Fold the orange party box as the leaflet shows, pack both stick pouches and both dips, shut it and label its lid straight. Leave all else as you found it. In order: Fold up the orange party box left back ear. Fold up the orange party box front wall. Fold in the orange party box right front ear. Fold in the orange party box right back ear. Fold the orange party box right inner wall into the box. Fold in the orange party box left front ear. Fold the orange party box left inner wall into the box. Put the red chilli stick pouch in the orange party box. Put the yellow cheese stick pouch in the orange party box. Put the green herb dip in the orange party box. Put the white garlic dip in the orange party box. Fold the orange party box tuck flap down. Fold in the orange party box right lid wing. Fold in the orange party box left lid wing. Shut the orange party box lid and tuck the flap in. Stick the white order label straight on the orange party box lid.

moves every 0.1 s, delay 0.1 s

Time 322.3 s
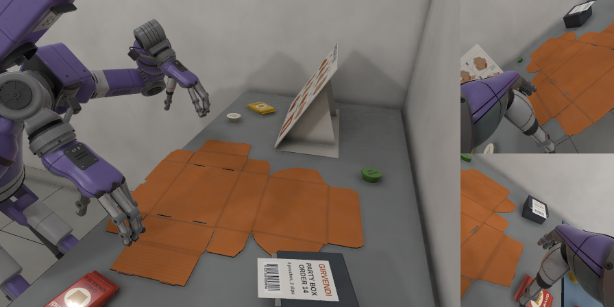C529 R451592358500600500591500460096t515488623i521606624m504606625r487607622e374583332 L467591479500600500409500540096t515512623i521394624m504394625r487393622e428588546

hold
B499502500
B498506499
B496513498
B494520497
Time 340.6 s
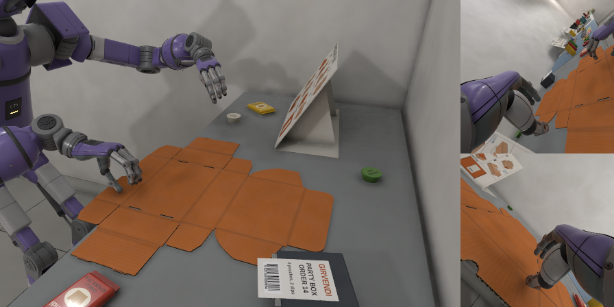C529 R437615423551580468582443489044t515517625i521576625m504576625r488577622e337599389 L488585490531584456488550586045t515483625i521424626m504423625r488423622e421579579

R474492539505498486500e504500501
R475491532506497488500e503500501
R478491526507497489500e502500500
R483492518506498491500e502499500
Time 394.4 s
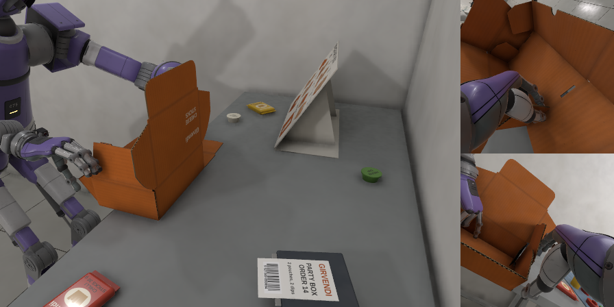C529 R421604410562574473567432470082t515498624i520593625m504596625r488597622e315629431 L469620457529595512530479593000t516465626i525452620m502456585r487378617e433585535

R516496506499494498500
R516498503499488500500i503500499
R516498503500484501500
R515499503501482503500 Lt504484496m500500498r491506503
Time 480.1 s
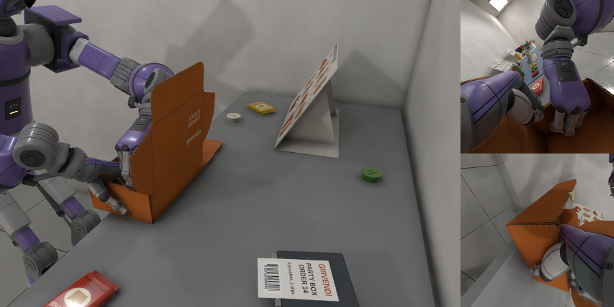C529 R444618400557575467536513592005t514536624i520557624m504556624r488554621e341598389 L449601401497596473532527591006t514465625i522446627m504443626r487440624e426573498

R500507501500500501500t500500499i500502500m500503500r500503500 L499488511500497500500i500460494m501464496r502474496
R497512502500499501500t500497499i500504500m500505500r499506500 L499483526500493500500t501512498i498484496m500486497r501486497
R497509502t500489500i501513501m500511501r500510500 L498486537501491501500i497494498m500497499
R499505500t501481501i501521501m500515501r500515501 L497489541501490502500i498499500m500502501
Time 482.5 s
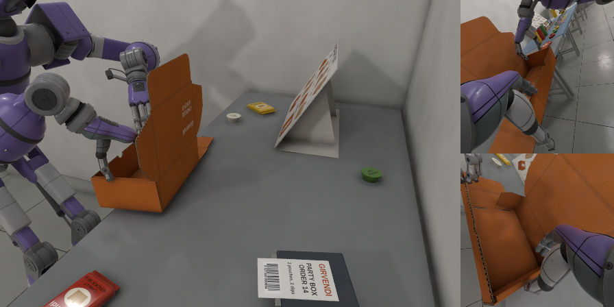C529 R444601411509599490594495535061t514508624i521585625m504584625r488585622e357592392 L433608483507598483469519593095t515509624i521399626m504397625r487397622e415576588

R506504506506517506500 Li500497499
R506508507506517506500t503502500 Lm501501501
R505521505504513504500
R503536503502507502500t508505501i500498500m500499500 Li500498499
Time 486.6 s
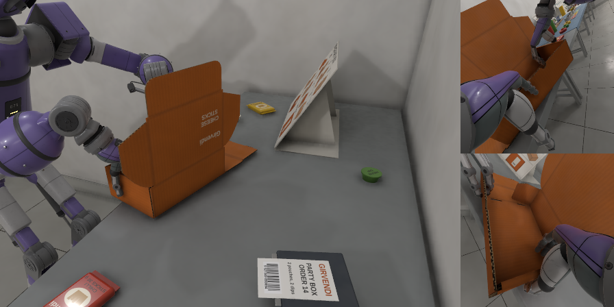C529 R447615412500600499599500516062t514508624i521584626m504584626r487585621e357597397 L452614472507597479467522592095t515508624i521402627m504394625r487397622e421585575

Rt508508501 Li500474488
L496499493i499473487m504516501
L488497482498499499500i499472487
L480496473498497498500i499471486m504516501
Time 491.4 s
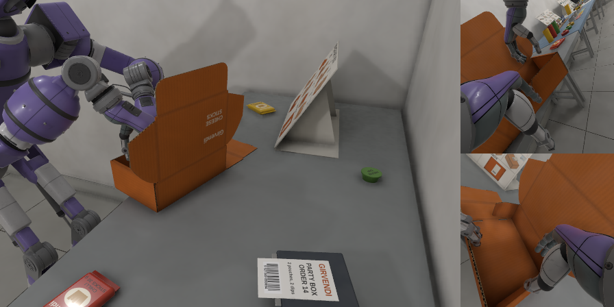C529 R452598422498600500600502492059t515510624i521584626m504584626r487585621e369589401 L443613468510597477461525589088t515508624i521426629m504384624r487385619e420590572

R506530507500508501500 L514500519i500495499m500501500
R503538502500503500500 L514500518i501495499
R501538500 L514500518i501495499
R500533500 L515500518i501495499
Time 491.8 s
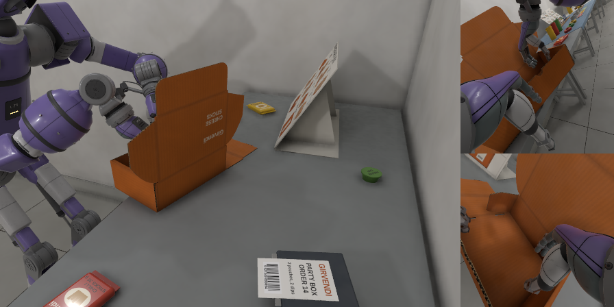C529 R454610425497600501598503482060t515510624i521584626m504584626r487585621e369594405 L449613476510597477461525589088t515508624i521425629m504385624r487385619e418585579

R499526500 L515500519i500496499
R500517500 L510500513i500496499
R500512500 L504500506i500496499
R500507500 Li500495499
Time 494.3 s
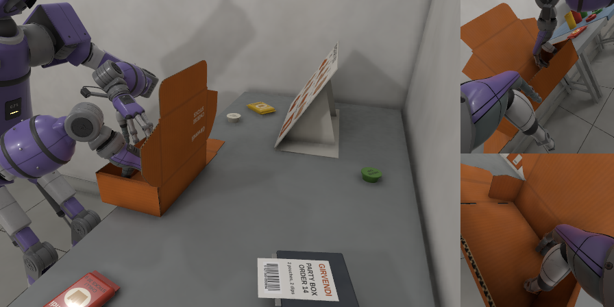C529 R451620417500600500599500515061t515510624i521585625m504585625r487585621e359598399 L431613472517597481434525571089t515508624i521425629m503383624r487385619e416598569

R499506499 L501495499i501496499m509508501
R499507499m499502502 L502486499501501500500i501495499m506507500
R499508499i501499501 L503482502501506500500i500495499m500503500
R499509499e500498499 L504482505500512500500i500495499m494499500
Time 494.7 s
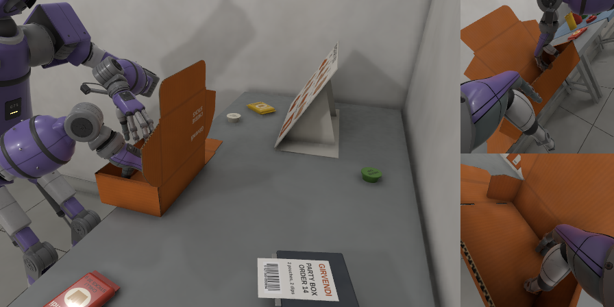C529 R451620417500600500599500514060t515510624i521585625m504584625r487585622e359598399 L431609472517597482435525572086t515508624i522426629m510390624r487385619e417597568

Ri501499500 L505484508500516500500i500495499m489494500
L505486509500518500500i500495499m489494500
L504490506500513500500i500495499m496496500
L503495502i500495499m502500500
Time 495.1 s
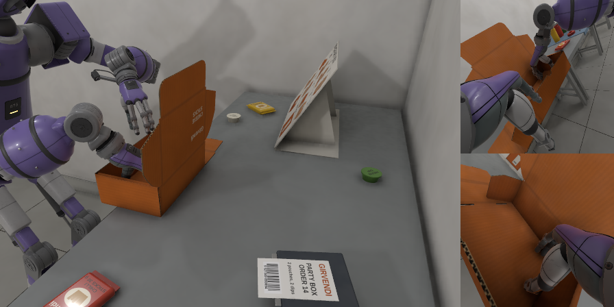C529 R451620417500600500599500514060t515509624i521583625m504584625r487585622e359597398 L432602475512597479455525586089t515509624i521425629m499384624r487385619e419586578

Ri500501500 L502499500500501501500i500495499m504501500
Rm499503501 Li501495499m503501500
L501501499i501496499
Li501496499m501500500
R499510499i499501500 Li500496499
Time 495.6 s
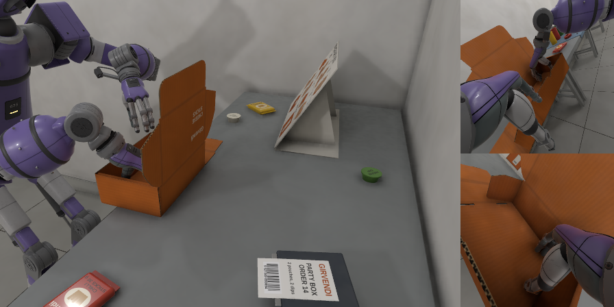C529 R451620417500600500599500514060t515509624i521584625m503584625r487585622e359597398 L433602475511597478455524586088t515509624i521426629m504385624r487385619e419585578

R499512499 Li500495499
Li500495499
Rm500504502 Li500495499
Li500495499
Li500495499
L501501500t500497501i500491498m500512501r500509502
R499513498 L498504515501505500500t500494500i500478496m500519501r500516503
L495510536503511501500t500501500i500475496m500511501r500511502
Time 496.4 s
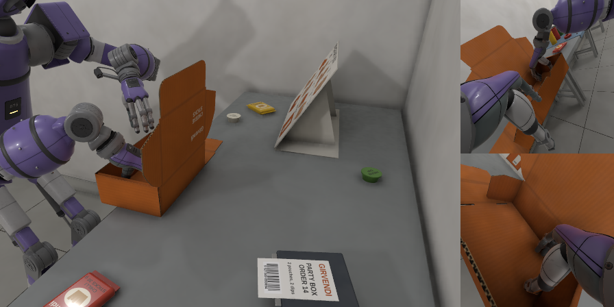C529 R451620417500600500599500514060t515509624i521584625m504584625r487585622e359597399 L432602476511597478456524586086t515507624i521421629m504391625r487389620e419585578

R499514499 L495521545502512501500i500480497
Rm500505502 L499533540499508500500
L509531525498504500500t500501500
Ri500502500 L521517511
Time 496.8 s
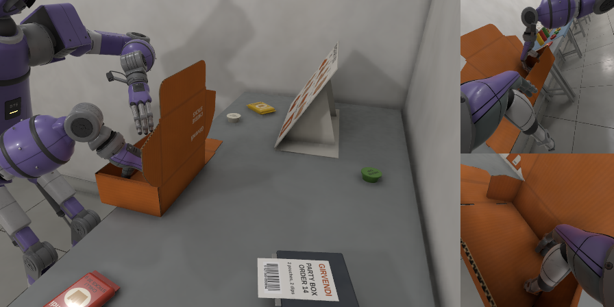C529 R451620417500600500599500514060t515509624i521584625m504584625r487585622e359597399 L430612493508597478468523592096t515509624i521397625m504398626r487398621e407569597

L528506499499500500500
L530500491500499500500
L529498487e514519484
L530497486500498500500r500499500
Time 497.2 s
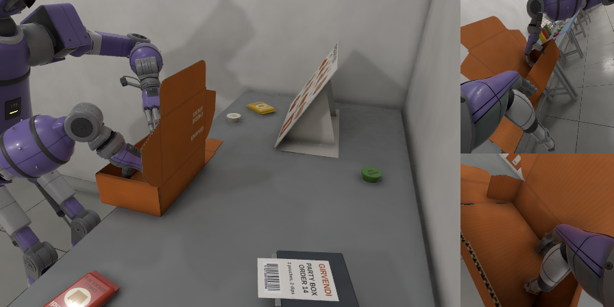C529 R451620417500600500599500514060t515509624i521584625m504584625r488585622e359597399 L441614492508597477469524592096t515509624i521397625m504398626r488398622e407570597

Rm500506502 L526497484
Rt499500500 L522497481500498500500
L516498476500498500500m500498499
Rr500501500 L509500473500497500500
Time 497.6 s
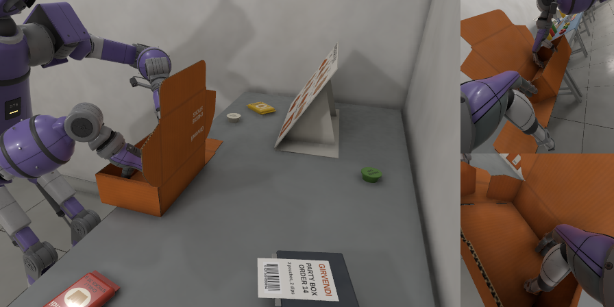C529 R451620417500600500599500514060t515509624i521584625m504584625r488585622e359597399 L451613485508597477467524591095t515509624i521400626m504398626r487397622e413578589

L501501474500497500500
Rm501506502 L495501478500497500500i500497499
L490500481500497499500
Rm501507502 L488501483500497499500
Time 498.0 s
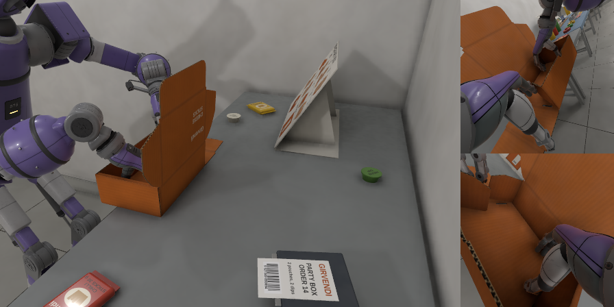C529 R451620417500600500599500514060t515509624i521584625m504584625r488585622e359597399 L450613474510597477462525589095t515509624i520399626m504397625r488397622e418586578

L485502486500497500500i501497499
Ri500502501 L483502488500497501500
Rt499500501 L482502490500497500500
L482502492500497500500i501496498
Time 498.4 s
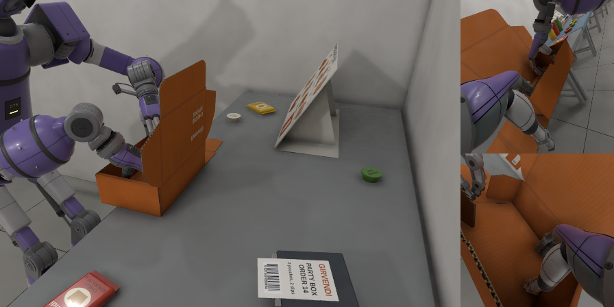C529 R451620417501600500599499514060t515509624i521584626m504584625r488585622e359597399 L444613470510597478458525588096t515509624i521399626m504397625r488397622e418590574

R499514499m500507502 L487502495
Rt499500500 L494502497
hold
Rr499500500 Li503498499
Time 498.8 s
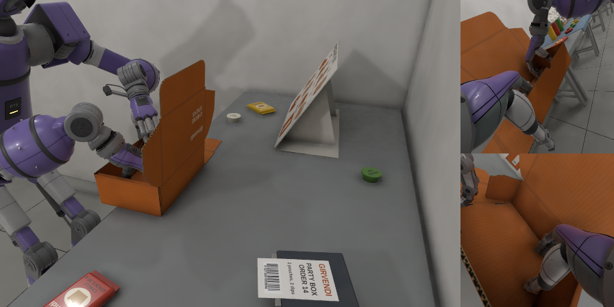C529 R451620417501600500599499514060t515509625i521584626m504584626r488585622e359597399 L439613468511597477456525586096t515509624i519398625m504397625r488397622e418593572

Ri499503500m500508502 Li503498499
Ri499503499
Li504497498
Rm499508501 Li504496498
Ri500499500 Li504496498
R499514497t500501499i501498500 L500502497i503495497 B499501500
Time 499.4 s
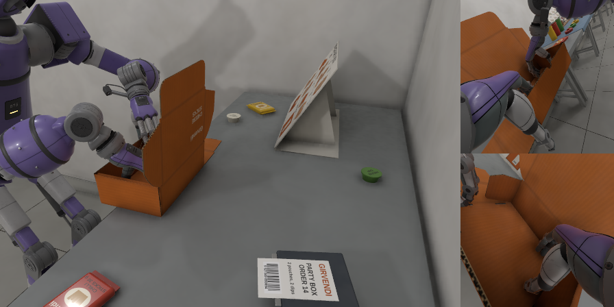C529 R451620417501600500599500514061t515509625i520586625m504584625r487585622e359597399 L439613468511597477456525586096t515509624i521398625m504397625r488397622e418593572

R500514494500500503500 L500502495i503495497 B498503500
R500514491m499508502 L501502492i503494497 B497505500
R500513489t500501500i501498500 L502502489501501500500i503494497 B495508500
R501513486i501497500m499509502 L502502487i503495497 B493510500
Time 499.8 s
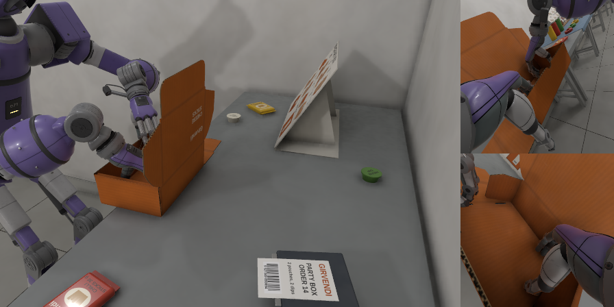C529 R451620417501600500599499515062t515509624i521586625m505584625r487585622e359597399 L439613468511597477456525586096t515509624i522396625m504397625r488397622e418593572

R501513484i501497501r500501500 L502501486i502495497 B492512500
R501513484t500502501 L503501485i501496497 B492512500
R501513484i500497501m498509503 L503501484i501497498 B492512500
R501514485i500497500m498509502 L503501485i501497498 B492511500
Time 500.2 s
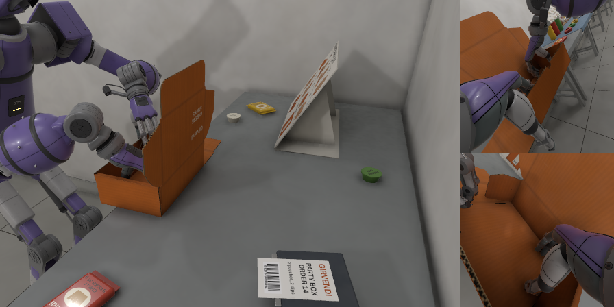C529 R451620417501600500599499514062t515509624i521585626m504584625r487585622e357595405 L439613468511597478456524586096t515509624i523393624m504397625r488397622e420596571

R501514486i500496500 L503501488i501497498 B493510500
R500514488 L502501489i500497498 B495509500
R500514490t501502500 L502501491i500497498 B496507500
L502501494i500498498
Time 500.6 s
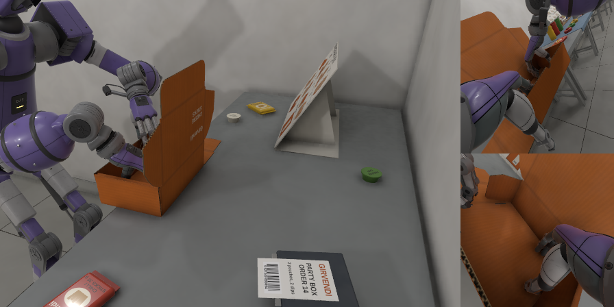C529 R451620417500600500599500514061t514509625i521584626m504584625r487585622e357594409 L439613468511597478456524587096t515509624i522393624m504397625r488397622e420597571

R499514496 B499501500
Li501498498
Li501498498
Li501498498
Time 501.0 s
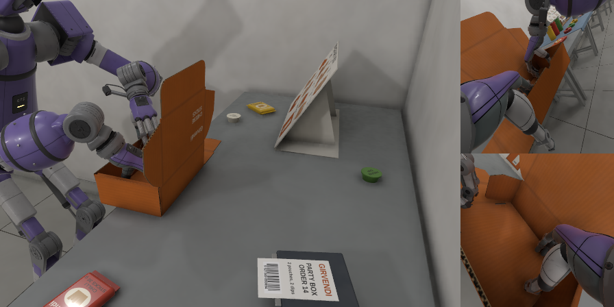C529 R451620417501600500599499514061t515509624i521584626m504584625r488585622e357594409 L439613468511597478456524587096t515509624i521394624m504397625r488397622e420597570

Li501498498
Rt501503500 Li501497498
Li501497498
Li501497498
Li501497498
Li501497498
Rt502503500r500499500 Li501497498
Li501497498
Ri500497499 Li501497498
R499515498 Li501497498
Rr500501500 Li501497498
Ri500501500
Ri500503500
Ri500503501
Rt501504501 Le504492503
Le510482506
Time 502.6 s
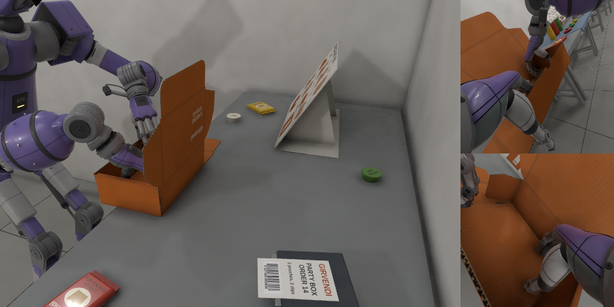C529 R451620417500600500599500515060t515509624i521584625m504585625r488585622e357594409 L439613468511597478457524587096t515509624i521394624m504397625r488397622e421596571

Le513475508
Rm498508502 L501501499e513474507
Rt501503500 Le512473506
Le510476505
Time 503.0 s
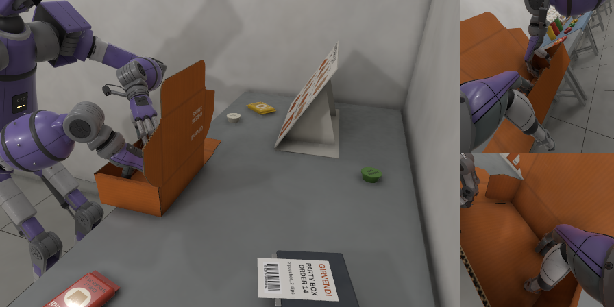C529 R451620417500600500599500515060t515509625i521584625m504585625r488585622e357594409 L439613468511597478456524587096t515509624i521394624m504397625r488397622e425588573

Ri499502500m498507502
hold
Rt501503499 Li500497498
hold
hold
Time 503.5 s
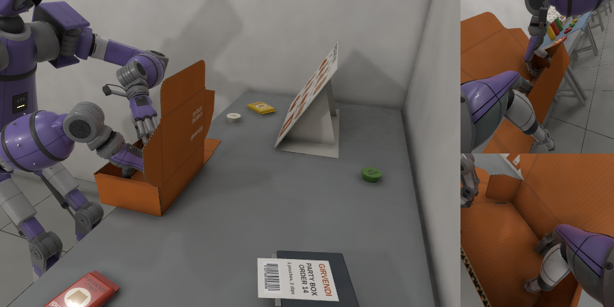C529 R451620417500600500599500515060t515509624i521584625m504585625r488585622e357594409 L439613468511597478456524587096t515509624i521394624m504397625r488397622e428582574

Rm499507502 L521501509500503500500t500504499i501494497m500496500r500496500
L539501521501507500500
Ri500502500 L540500535500507500500t500503499i501496498
Rt501502501m499506503 L526501543498505499500i500501500
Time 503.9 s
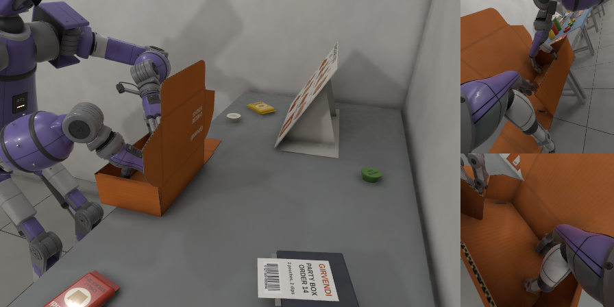C529 R451620417501600500599499515060t515510624i521584625m504585625r488585622e357594409 L448613474510597478462524589096t515512623i521392623m504394625r487393621e427579579

Rt501502501i500503500 L507501545494499497500
L490502542490493495500
Rt500501500i500499500m499506502 L482503537488490494500i500498499
L481503533488489493500
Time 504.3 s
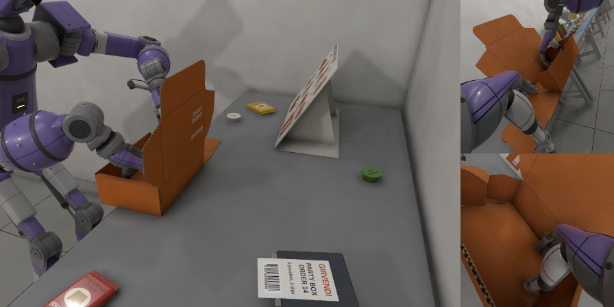C529 R451620417501600500599499515061t516510625i521586625m504585626r488585622e357594409 L449613493517593468460536584096t515512623i521398625m504393625r487393621e417573598

Rt500501500 L482503528489490494500
L484503524490492495500
L487504520491493495500
L490509515491493495500
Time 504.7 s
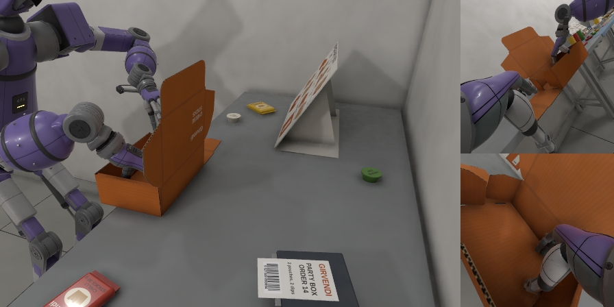C529 R451620417501600500599499514060t515510624i521585625m504585625r488585622e357594409 L441614505531584456453554570096t515512623i521399626m504393625r487393622e401566614

L492513511490493494500
L496517505488494492500
L499523500487495490500
Rt500500501 L501528496487495488500e484548492
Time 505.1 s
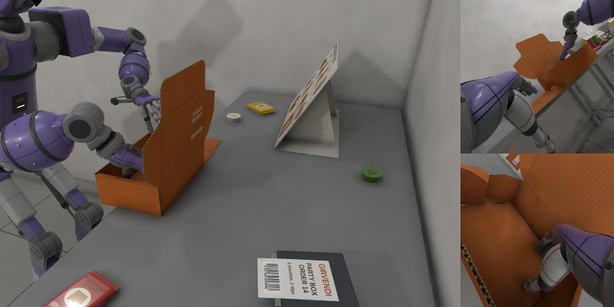C529 R451620417501600499599499514060t515510624i521585625m504585625r488585622e357594409 L439620508544572446455570556096t515512623i521399626m504393625r487393622e396573615

L502531495486494488500
Rt499500500 L503531494486494488500
L504532493487494488500
L507532491488494487500
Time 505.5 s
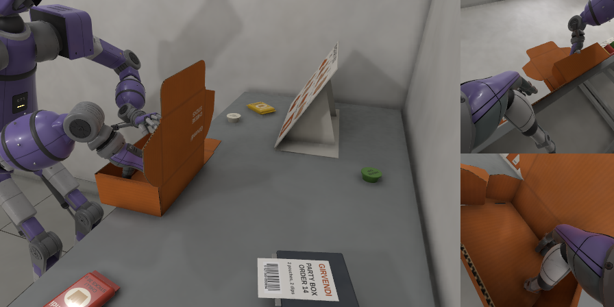C529 R451620417500600499599500514060t515510625i521584625m504585625r488585622e357594409 L441632506561550439465586536096t515512623i521399626m504393625r487393622e387596608

L511532490488493487500
Rt499499500 L516531488489493488500
Rm498505502 L521526487491494490500
Rr499501499 L525520488494496493500
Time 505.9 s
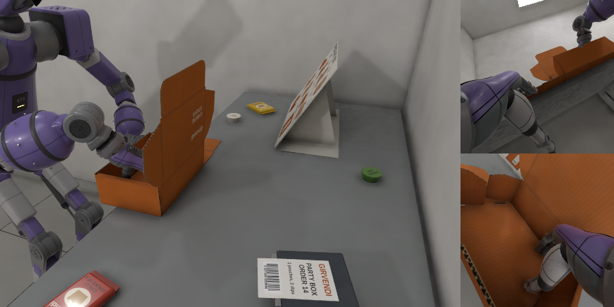C529 R451620417501600499599499514060t515510624i521584625m504585625r488585622e357594409 L446642502572530438477595519096t515512623i521399626m504393625r487393622e384610597

L527511489498498497500
L526502491
L520493493
Rm499505502 L512486497
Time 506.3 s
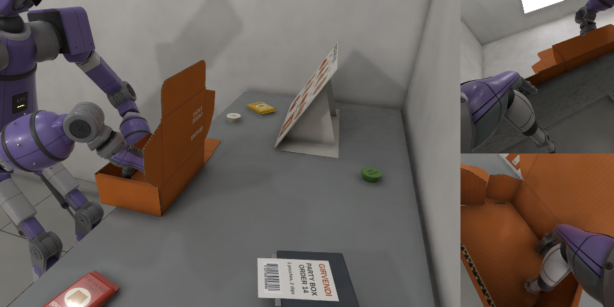C529 R451620417501600500599499514060t515510624i521584625m504585625r487584621e357594409 L457644498575524439482597515096t515512623i521399626m504393625r487393622e389616585

Rr500503500 L507479500501501501500
L504473504501503502500
L505467507502507503500
Rr500503500 L505462507505509505500
